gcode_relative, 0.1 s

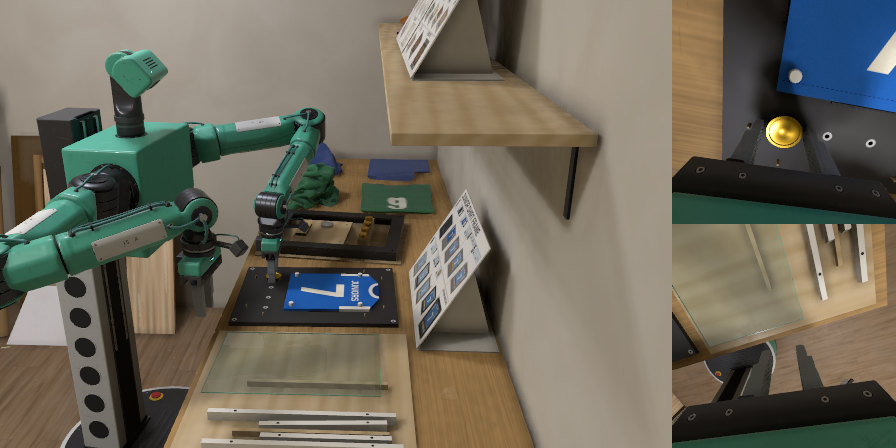R 406 -443 201, 0 1 -100, -1 -100 -1, 30. L 397 79 26, 0 0 -100, 15 -99 0, 51. Base. Camera 884 -1543 831, -17 92 -36, 98 18 -1

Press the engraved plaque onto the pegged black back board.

T2 G91 G1 X0.4 Y1.6 Z10.9
